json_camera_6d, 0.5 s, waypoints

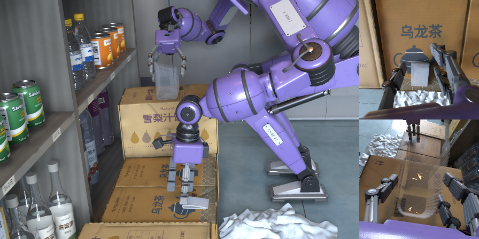R -43 -167 1644, -1 91 -42, -100 3 9, 94. L 6 206 1308, -9 93 34, -13 -35 93, 62. Camera 916, -6 -93 -36
{"right": {"position": [-0.043, -0.167, 1.644], "rotation": [-0.091, -0.414, -0.906, -0.996, 0.029, 0.087], "gripper": 0.094}, "left": {"position": [0.006, 0.206, 1.308], "rotation": [-0.988, -0.038, -0.149, -0.127, -0.353, 0.927], "gripper": 0.062}}

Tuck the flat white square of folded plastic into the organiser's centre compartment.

{"right": {"position": [-0.044, -0.167, 1.644], "rotation": [-0.090, -0.414, -0.906, -0.996, 0.027, 0.087], "gripper": 0.112}, "left": {"position": [0.004, 0.227, 1.316], "rotation": [-0.990, 0.098, -0.098, -0.127, -0.357, 0.926], "gripper": 0.062}}
